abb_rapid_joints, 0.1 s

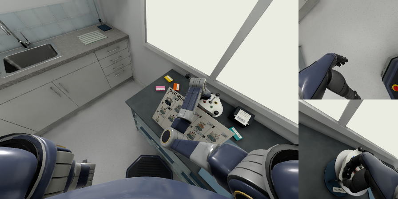R joints -33 37 56 84 -54 -75 40, 536 -325 979, 0 0 -100, 43 -90 0, 17, tips 15 31 123, 24 63 125, 5 63 125, -10 42 57, -22 41 52. L joints 96 17 0 22 -7 -34 -33, 29 468 594, -38 -44 -81, -38 -72 57, 96, tips 15 12 123, 21 -106 124, 4 -106 125, -13 -107 122, -28 -104 102. Torso joints 721. Base. Camera 104 4 1571, 57 2 -82, 4 -100 0
T_ROB_R: MoveAbsJ [-33.4,37.3,55.8,83.6,-54.5,-75.5,40.0], vmax, fine, tool0;
T_ROB_R: g_MoveTo 16.8;
T_ROB_R: Set_thumb [14.5,31.4,123.5];
T_ROB_R: Set_index [24.2,63.2,125.2];
T_ROB_R: Set_middle [5.4,63.3,124.7];
T_ROB_R: Set_ring [-9.8,41.5,56.7];
T_ROB_R: Set_little [-21.8,41.3,51.5];
T_ROB_L: MoveAbsJ [96.1,17.3,-0.3,22.0,-6.7,-34.2,-32.8], vmax, fine, tool0;
T_ROB_L: g_MoveTo 96.0;
T_ROB_L: Set_thumb [15.1,12.0,123.1];
T_ROB_L: Set_index [21.1,-105.7,124.2];
T_ROB_L: Set_middle [4.0,-106.2,125.3];
T_ROB_L: Set_ring [-12.5,-106.9,121.5];
T_ROB_L: Set_little [-28.1,-104.4,102.2];
Set_torso [720.8];
Set_base [0.0,0.0,0.0];

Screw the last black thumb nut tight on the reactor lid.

T_ROB_R: MoveAbsJ [-29.9,45.7,54.9,71.0,-70.7,-84.9,67.6], vmax, fine, tool0;
T_ROB_R: g_MoveTo 2.0;
T_ROB_R: Set_thumb [18.5,55.4,114.5];
T_ROB_R: Set_index [21.7,50.0,120.8];
T_ROB_R: Set_middle [5.3,51.3,119.7];
T_ROB_R: Set_ring [-10.8,42.5,55.7];
T_ROB_R: Set_little [-21.2,40.6,52.1];
T_ROB_L: MoveAbsJ [96.2,17.3,-0.3,22.1,-6.6,-34.2,-32.9], vmax, fine, tool0;
Set_base [-0.1,0.1,0.0];
